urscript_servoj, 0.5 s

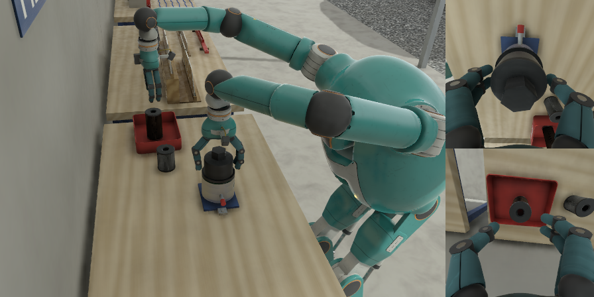R joints 127 71 -90 59 106 -98 -75, 618 -375 176, 0 -1 -100, -2 100 -1, 69, tips 0 -44 146, 12 43 147, -12 43 147. L joints 135 41 -94 85 -67 81 60, 518 -3 115, 0 0 -100, 99 -16 0, 88, tips 0 53 145, 12 -52 147, -12 -52 146. Torso joints 380. Base. Camera 840 885 775, -30 -79 -54, -94 34 2
servoj([2.2152, 1.2375, -1.5660, 1.0357, 1.8457, -1.7064, -1.3118]) # right
rq_move(115) # right
set_thumb([0.000, -0.044, 0.146]) # right
set_index([0.012, 0.043, 0.147]) # right
set_middle([-0.012, 0.043, 0.147]) # right
servoj([2.3639, 0.7092, -1.6378, 1.4847, -1.1693, 1.4138, 1.0462]) # left
rq_move(77) # left
set_thumb([0.000, 0.053, 0.145]) # left
set_index([0.012, -0.052, 0.147]) # left
set_middle([-0.012, -0.052, 0.146]) # left
set_torso([0.380])
set_base([0.000, 0.000, 0.0000])

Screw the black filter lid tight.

servoj([2.2171, 1.2376, -1.5656, 1.0354, 1.8454, -1.7077, -1.3118]) # right
rq_move(114) # right
servoj([2.4573, 0.6959, -1.7830, 1.4786, -1.0554, 1.3270, 2.1642]) # left
rq_move(93) # left
set_thumb([0.000, 0.047, 0.145]) # left
set_index([0.012, -0.048, 0.147]) # left
set_middle([-0.012, -0.047, 0.146]) # left
